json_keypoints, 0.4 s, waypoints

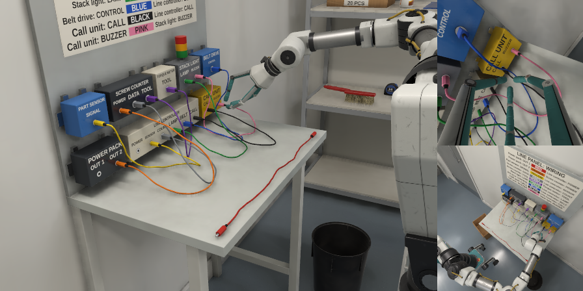R 766 -429 98, 75 7 -66, -65 -7 -75, 18, tips 0 -15 199, 13 8 199, -14 8 199. Base. Camera -56 759 584, 54 -73 -41, -81 -58 -4
{"arm": {"points": [675.8, -437.4, 177.2, 778.3, -427.7, 112.7, 753.5, -430.3, 84.1], "thumb": [0.0, -14.9, 199.4], "index": [13.3, 7.9, 198.9], "middle": [-13.6, 7.8, 199.4]}, "base": [0.0, 0.0, 0.000]}

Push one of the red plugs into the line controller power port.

{"arm": {"points": [533.9, -433.3, 210.7, 637.4, -444.4, 148.0, 612.8, -441.7, 118.7], "thumb": [0.0, -15.1, 199.4], "index": [14.1, 8.2, 199.4], "middle": [-13.4, 8.1, 199.9]}}
